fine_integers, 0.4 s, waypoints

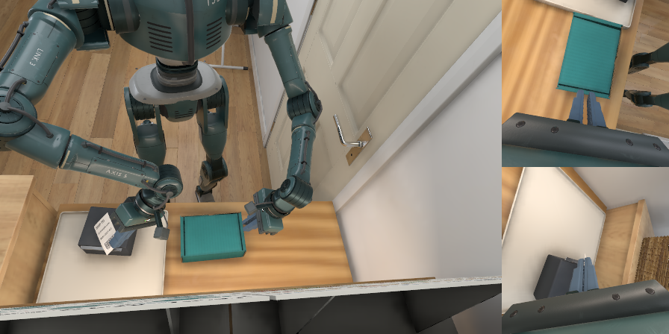R 471 -266 141, 22 -68 -70, 25 -65 71, 0. L 515 64 100, -9 -40 -91, -97 24 0, 8. Base. Camera 763 -159 875, -46 32 -83, 36 92 16
47138,-26635,14075,23155,4130,1350,26,51473,6403,9998,17197,-21872,3785,843,0,0,0

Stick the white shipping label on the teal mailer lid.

46659,-22837,14374,22700,9785,3505,49,51470,6373,10012,17299,-21774,3803,0,-59,37,1
